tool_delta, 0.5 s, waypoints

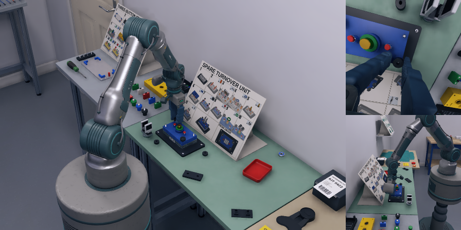R -21 1290 1781, 0 100 -1, -53 1 85, 29. Base. Camera 2218, -1 58 81, 100 2 0

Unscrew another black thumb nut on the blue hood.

R505497500500499437471 B500500500
